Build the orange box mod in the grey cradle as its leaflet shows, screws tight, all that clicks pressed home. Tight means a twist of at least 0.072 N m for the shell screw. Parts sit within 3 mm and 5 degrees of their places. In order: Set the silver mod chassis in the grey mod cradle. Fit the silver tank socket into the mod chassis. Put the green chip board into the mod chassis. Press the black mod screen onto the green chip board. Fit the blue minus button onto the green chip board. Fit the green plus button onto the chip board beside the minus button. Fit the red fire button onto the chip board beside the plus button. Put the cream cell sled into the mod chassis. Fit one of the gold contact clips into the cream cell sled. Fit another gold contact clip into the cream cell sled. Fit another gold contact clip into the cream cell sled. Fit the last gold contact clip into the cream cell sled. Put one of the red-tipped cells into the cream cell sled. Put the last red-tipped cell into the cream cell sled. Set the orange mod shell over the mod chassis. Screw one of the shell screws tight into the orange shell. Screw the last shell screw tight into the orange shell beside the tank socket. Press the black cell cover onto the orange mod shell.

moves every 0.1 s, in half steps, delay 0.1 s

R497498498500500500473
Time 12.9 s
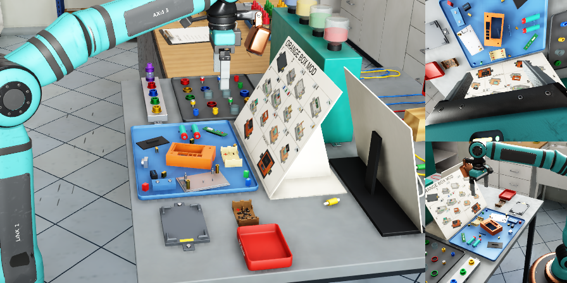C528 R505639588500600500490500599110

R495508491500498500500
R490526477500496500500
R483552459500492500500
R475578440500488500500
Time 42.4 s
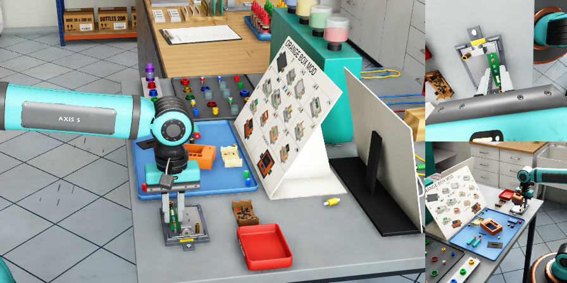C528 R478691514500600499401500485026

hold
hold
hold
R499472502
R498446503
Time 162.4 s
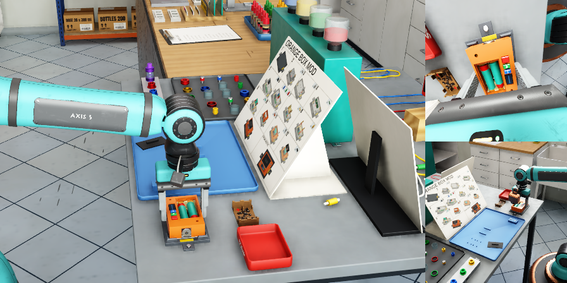C528 R483690515500600500401500486083

hold
hold
hold
R498472499
R496448502500498500500
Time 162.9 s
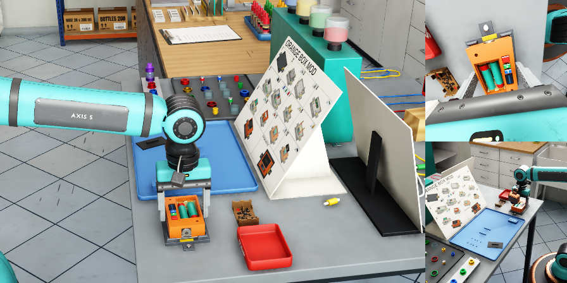C528 R484690515500600500401500486082

R493434515500490500500
R489442534500478500460
R484462563500460500460
R478480587500444500460
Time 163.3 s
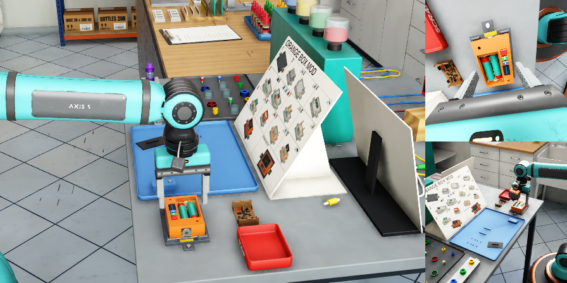C528 R483682518500600500402500481078

R473492603500432500462
R472498612500428500500
R470500614502426501500
R470500614502428501500
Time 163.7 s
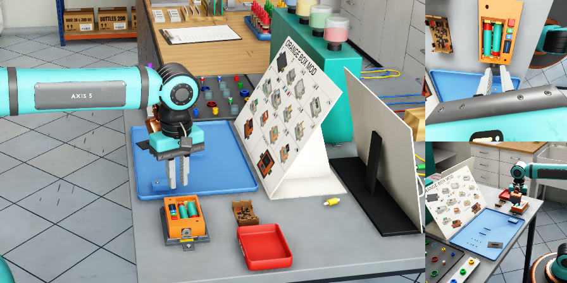C528 R479679533500600499414500449018

R473500600502436501500
R477504586502446501500
R484516561502460501500
R488528539502474501500
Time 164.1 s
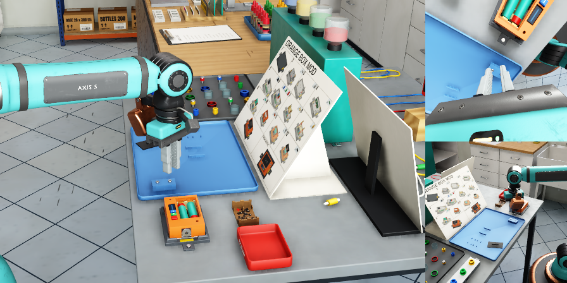C528 R475680552500600499442499418018

R494524518
R497514508
hold
hold
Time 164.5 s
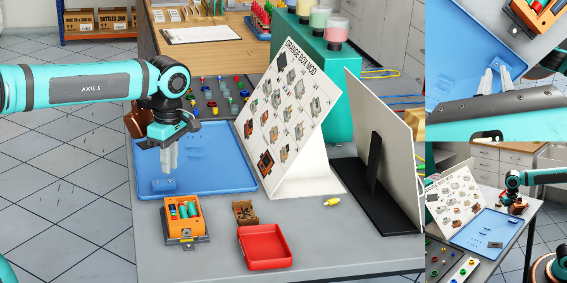C528 R474683555500600500449500414018

hold
R498520499
R500538497
R500546497
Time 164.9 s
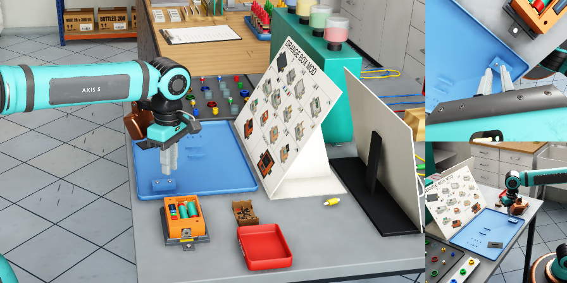C528 R474686555499600500449500414018

R498536499
hold
hold
R498500499
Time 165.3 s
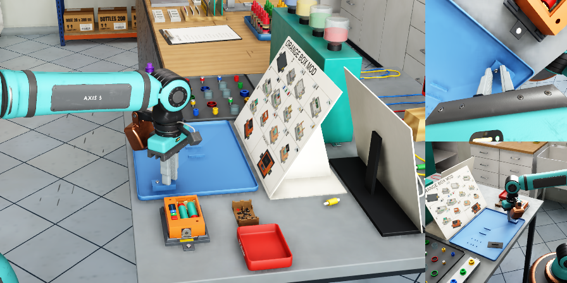C528 R474691555500600500449500414018

R498498499501500498482
hold
hold
hold
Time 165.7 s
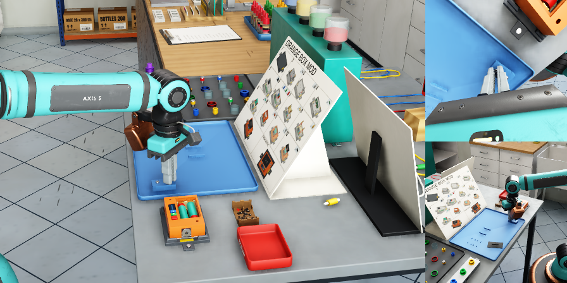C528 R474691555500600500449500414008

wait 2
R498474499
R498450499500498500500
R499430489500494500500
R498430476500486500500
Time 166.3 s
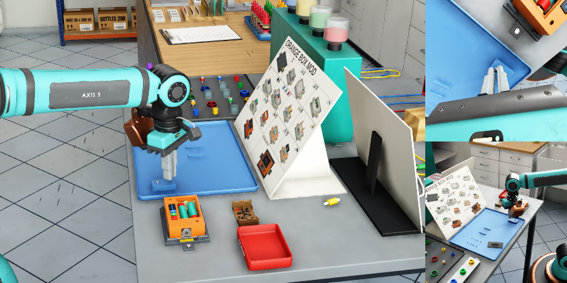C528 R474685555500600500450500413008

R499448449500470500500
R501470423498456499500
R504488400498442499500
R504496390498436499500
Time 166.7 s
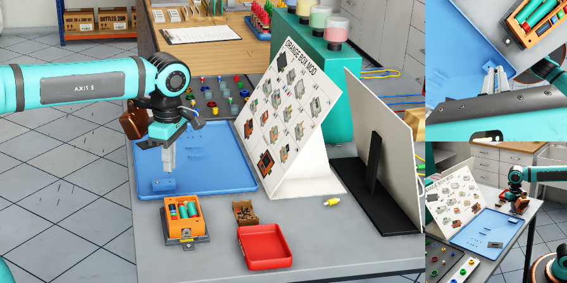C528 R475679546500600501466501406008

R502498396498440499500
R501502410498448499500
R502510436497464500500
R500516457497476500500
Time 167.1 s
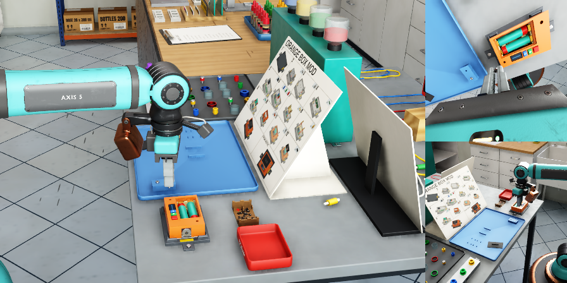C528 R475679529500600501501501400008

R500516477
R499508489498494499500
R498502496
hold
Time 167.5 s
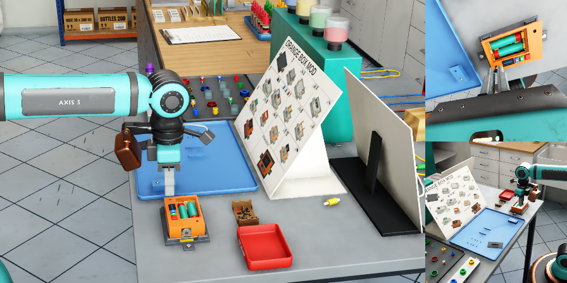C528 R475681526500600500507500400008

hold
R500500500
R502504501
R502510501
R499514502
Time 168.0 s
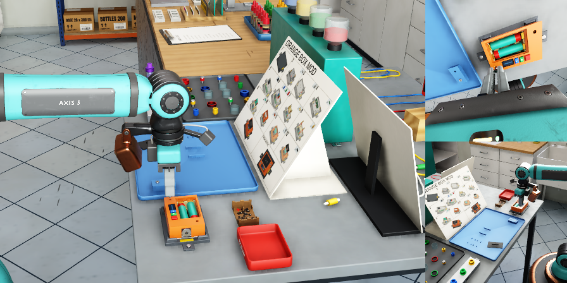C528 R476682526500600500507500400008

R497510500
hold
R498500499
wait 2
R497502500
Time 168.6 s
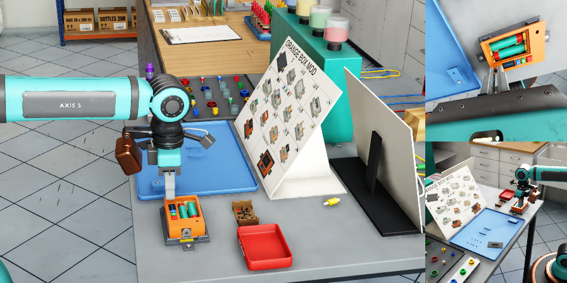C528 R476683526500600500507500400008

R497504500
R497506500
R500506500500504500500
R500504500500522500500
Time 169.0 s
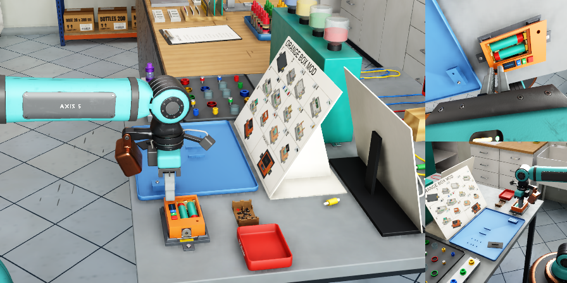C528 R476684526500600500506500400008

R498500499500548500500
R498500499500586500500
R498500499500616500500
R498500499500636500500
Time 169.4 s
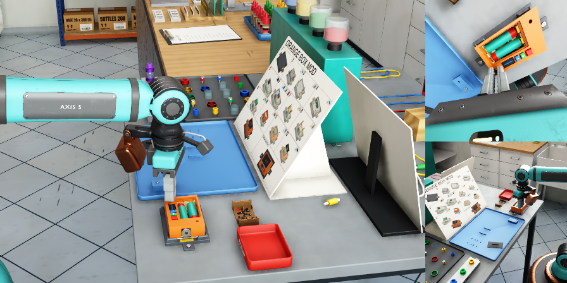C528 R476685526500600500475500403008

R498500499500642500500
R498500499500644500500
R498500499500644500500
R498500499500644500500
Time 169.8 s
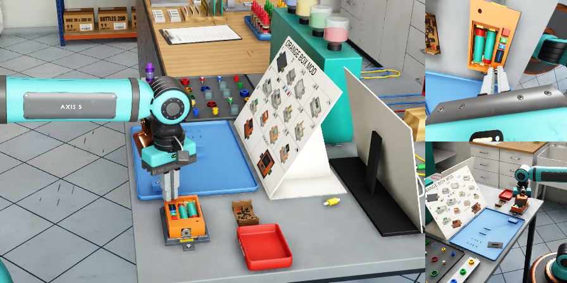C528 R476685526500600500412500452008

R498500499500644500500
R498500499500644500500
R498500499500644500500
R498500499500646500500
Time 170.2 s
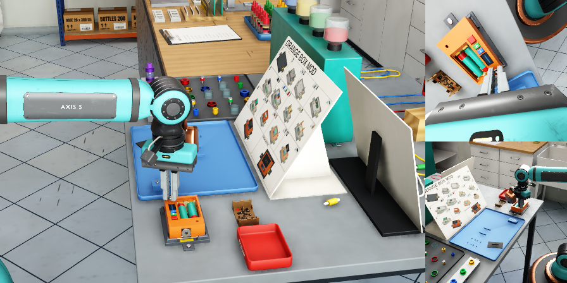C528 R476685526500600500409500542008

R497500500498646499500
R497500500498646499500
R497500500500644500500
R497500500500644500500
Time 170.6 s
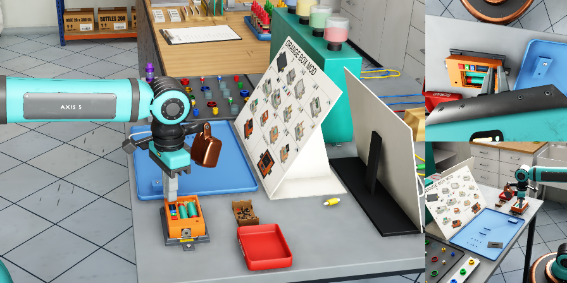C528 R476685526500600500471500596008

R498500499500644500500
R498500499500644500500
R497500500500644500500
R497500500499644502500
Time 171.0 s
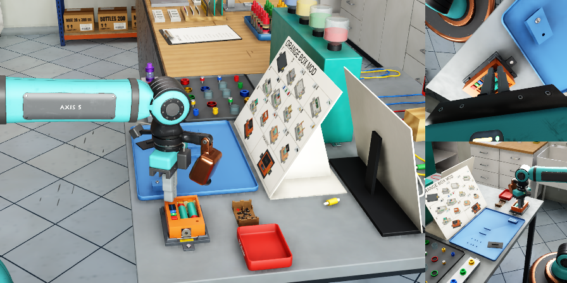C528 R476685526500600500552500586008

R497500500499644502500
R498500499499644502500
R498500499500644500500
R498500499500646500500
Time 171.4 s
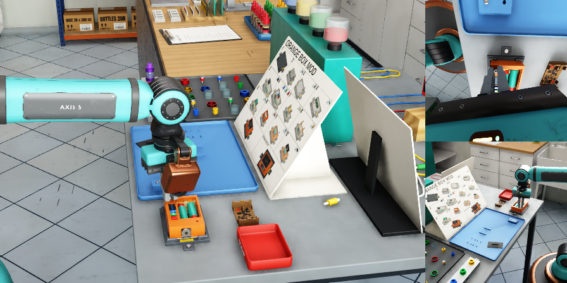C528 R476685526500600500598500519008

R498500499500646500500
R498500499502644501500
R498500499502640501500
R498500499502620501500
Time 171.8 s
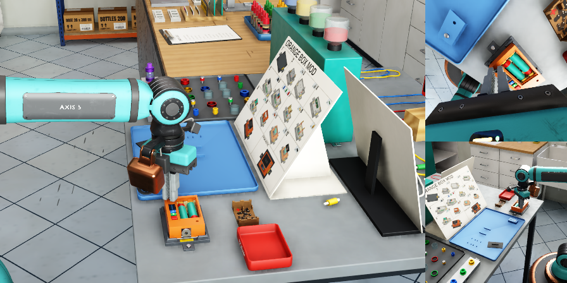C528 R476685526500600500580500440008

R498500499499596502500
R498500499499558502500
R498500499500530500500
hold
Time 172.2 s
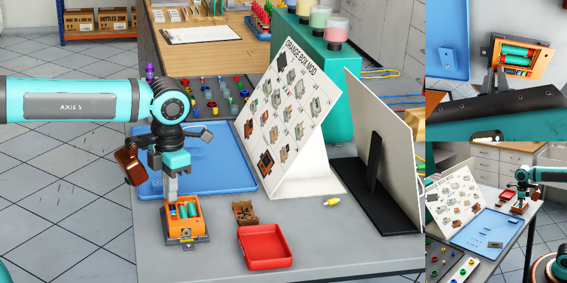C528 R476685526500600500548500412008

R498500499500502500500
hold
hold
R498500499500498500510
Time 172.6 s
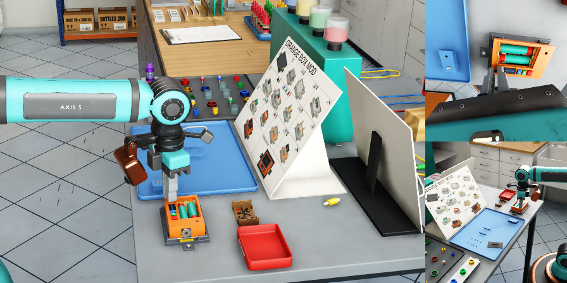C528 R476685526500600500547500412008

R498500499500498500507
R498498499
hold
R499496502500488500500
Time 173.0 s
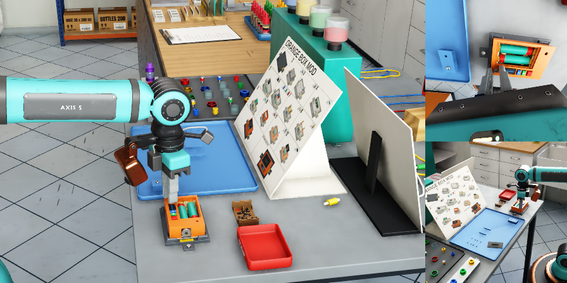C528 R476685526500600500547500412015

R499498502500466500500
R499498502500432500500
R498498499501398498500
R498498499501372498500
